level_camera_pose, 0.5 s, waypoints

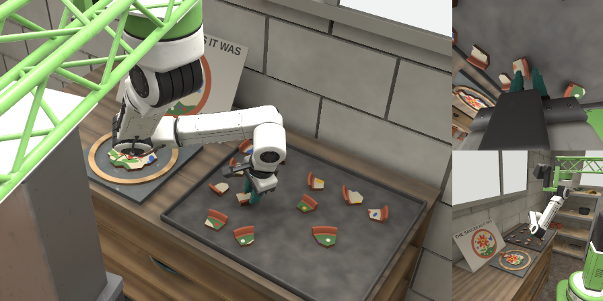R 76 1064 1122, -14 95 27, 44 30 -85, 22. Base. Camera 1970, 0 63 77, 100 -1 0
R519766531486595527544530415022 B500500500

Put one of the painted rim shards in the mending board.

R518772532486595526543530415022
